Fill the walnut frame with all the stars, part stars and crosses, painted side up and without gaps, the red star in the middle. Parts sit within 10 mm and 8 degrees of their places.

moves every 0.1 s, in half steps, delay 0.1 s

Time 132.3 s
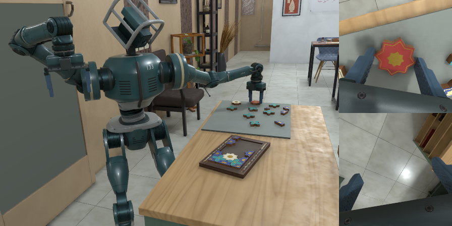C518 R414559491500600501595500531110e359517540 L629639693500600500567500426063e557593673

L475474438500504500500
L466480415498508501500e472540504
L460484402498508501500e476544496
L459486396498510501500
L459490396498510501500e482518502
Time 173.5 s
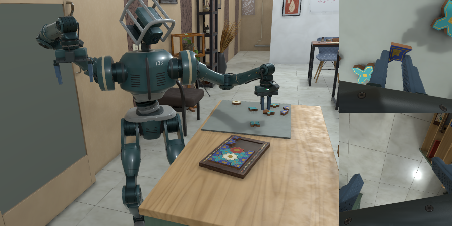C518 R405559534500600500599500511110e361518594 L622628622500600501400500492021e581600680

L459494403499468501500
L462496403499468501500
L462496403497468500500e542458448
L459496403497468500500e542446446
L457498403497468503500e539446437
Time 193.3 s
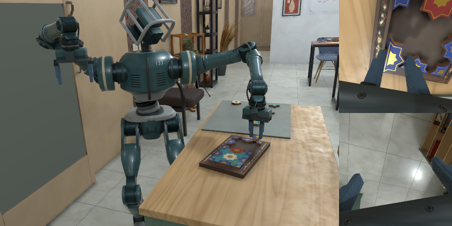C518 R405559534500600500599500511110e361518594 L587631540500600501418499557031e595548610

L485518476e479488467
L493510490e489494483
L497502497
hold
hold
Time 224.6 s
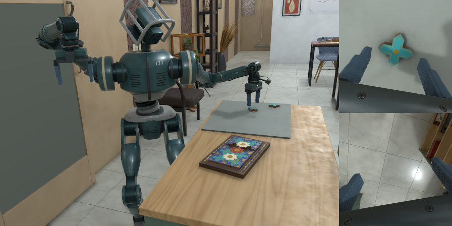C518 R405559534500600501599500511110e361518594 L618633665500600499426499433074e556600701

hold
hold
L499510499
L499520499
L499526501
L500526500
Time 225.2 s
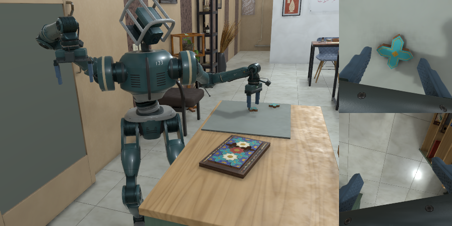C518 R405559534500600501599500511110e361518594 L617636665500600500426500433074e556601701

L500520500
L500512500
L500506500
hold
hold
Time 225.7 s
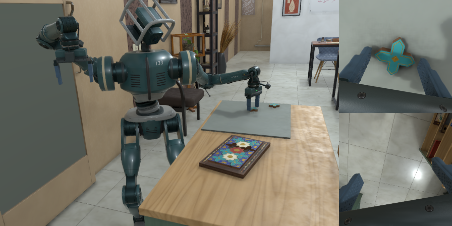C518 R405559534500600501599500511110e361518594 L617640665500600500426500433074e554602701

L500500500500500500460
L500500500500500500460
L500500500500500500460
L500500500500500500460
L500500500500500500490
L500500500500500500490
L500498500500500500490
L500486500
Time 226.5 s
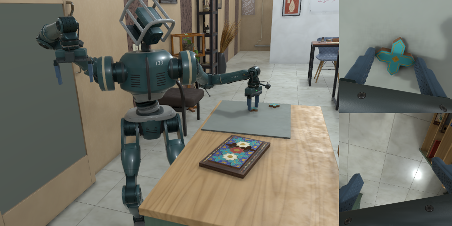C518 R405559534500600501599500511110e361518594 L617640665500600500426500433063e554602701

L499474496
L488468476
L477470450500498500500
L466476424500496500500
L459482409500494500500e533516471
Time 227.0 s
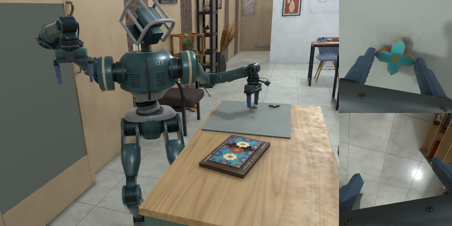C518 R405559534500600501599500511110e361518594 L615633659500600500426500433063e557601700

L458484402500494500500e540518464
L457488400499494501500
L455490402
L457490400499496501500e559490460
L457492400499494501500e566466464
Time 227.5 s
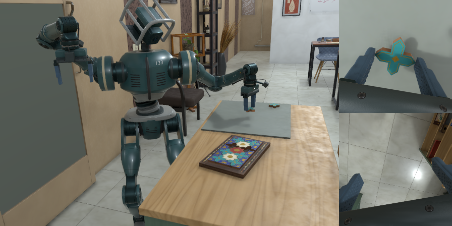C518 R405559534500600501599500511110e361517594 L603629633500600500429501429063e568605691

L455494399499494501500e569464453
L455496402499494501500e566474439
L455496399499494501500
L455496399499494501500
L455496399
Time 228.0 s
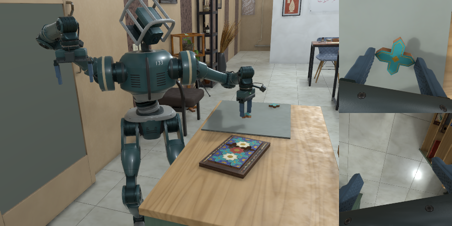C518 R405559534500600500599500511110e361518594 L591628605500600501433501425063e586596675

L455498399496496501500
L457500400496494501500
L455500399499494501500
L455500399499494501500
L455502399
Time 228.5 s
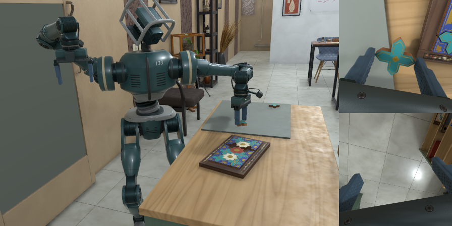C518 R405559534500600500599500511110e361518594 L579627578500600501437501422063e601577648

L455504399497496503500
L457506400497494503500
L458510407499494501500
L463514419499496501500e457450403
L470514434497498503500e458466421
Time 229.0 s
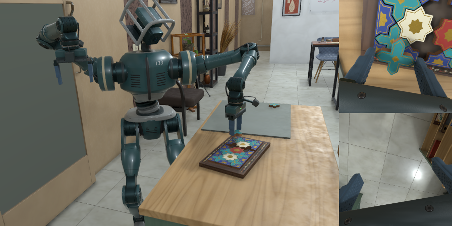C518 R405559534500600500599500511110e361518594 L567629552501600501442501419063e597548615

L480516453e467476446
L489518472499498501500e475486463
L495510486e486494480
Le496498496
hold
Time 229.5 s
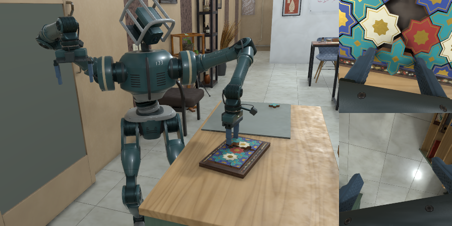C518 R405559534500600501599500511110e361518594 L563633541500600501444500417063e588542601

L500500500
hold
L501504499500502500500
L504506499
L503508497499502499500
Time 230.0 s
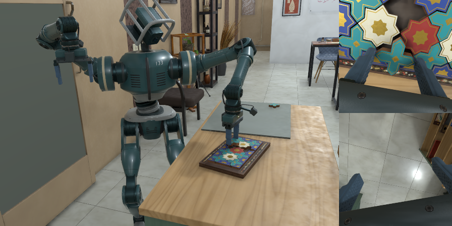C518 R405559534500600501599500511110e361518594 L563633540500600500443500418063e588542601

L501510499
L500512500
L500512500
L500512500
L500510500
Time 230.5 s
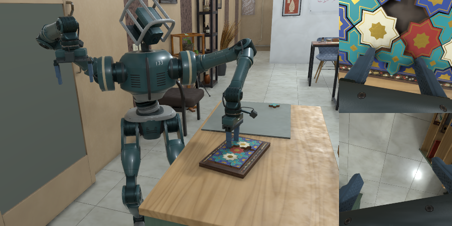C518 R405559534500600501599500511110e361518594 L563636540500600500442500418063e588543600

L500506500
L500502500501500501510
L500502500501500501505
L500498500500500500500
L500488500
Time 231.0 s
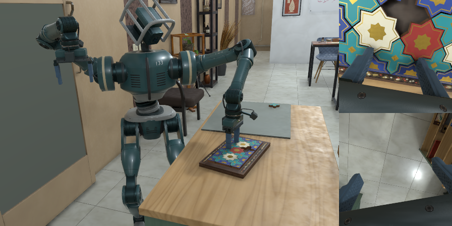C518 R405559534500600501599500511110e361518594 L563638540500600500442500418068e588544599

L504478504
L518472524
L533472549500498500506
L550478572500494500500
L559482585500492500500
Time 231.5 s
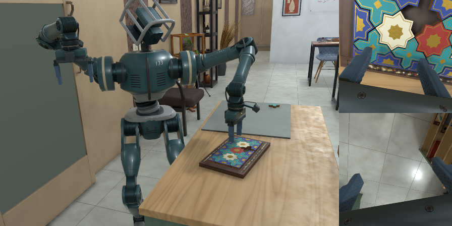C518 R405559534500600501599500511110e361518594 L568631548500600500443500418074e592542607

L556488585501492499500e546560617
L554490579501492499500
L548494570501492499500
L540496562501494499500e505656586
L539498557501494499500e487642568
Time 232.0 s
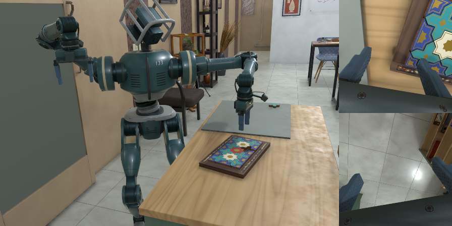C518 R405559534500600501599500511110e361518594 L581628568499600499449499414074e602563639

L544498563501492499500e476606565
L552496577501492499500e469576572
L561496592503492497500e466550583
L565498596503492497500e466522586
L565498596501490499500e463516580
